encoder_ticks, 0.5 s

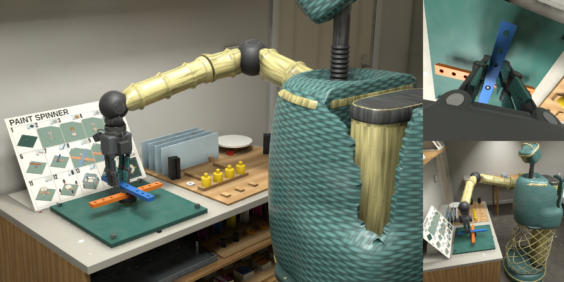R joints 105 0 76 88 106 77 -100, 648 281 92, -1 0 -100, 8 -100 0, 24. Torso joints 614. Base. Camera -879 1062 731, 77 -57 -29, -60 -80 -1
3241,2045,2910,3054,3257,2920,910,24,614,0,0,2048

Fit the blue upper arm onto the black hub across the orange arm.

3232,2043,2902,3055,3248,2911,913,14,613,0,0,2048
